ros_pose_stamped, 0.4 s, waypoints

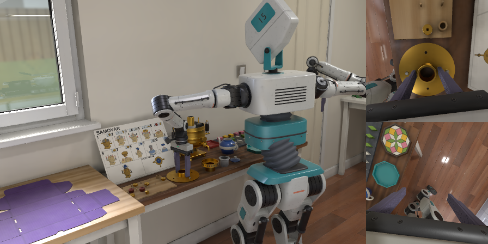R 220 -360 299, 0 0 -100, -85 -53 0, 128. L 293 394 20, 0 0 -100, 93 36 0, 66. Base. Camera -1276 957 730, 91 -33 -25, -35 -93 -4
right_pose: {position: {x: 0.2205, y: -0.3597, z: 0.2986}, orientation: {x: -0.874, y: 0.485, z: 0.000, w: 0.002}}
right_gripper: {position: 0.1280}
left_pose: {position: {x: 0.2928, y: 0.3940, z: 0.0203}, orientation: {x: 0.564, y: 0.826, z: 0.001, w: 0.000}}
left_gripper: {position: 0.0662}
base: {forward: 0.0000, left: 0.0000, turn_left: 0.000}

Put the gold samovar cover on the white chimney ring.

right_pose: {position: {x: 0.2203, y: -0.3595, z: 0.2985}, orientation: {x: -0.874, y: 0.485, z: 0.000, w: 0.002}}
left_pose: {position: {x: 0.2929, y: 0.3938, z: 0.0206}, orientation: {x: 0.565, y: 0.825, z: 0.001, w: 0.000}}
left_gripper: {position: 0.0191}
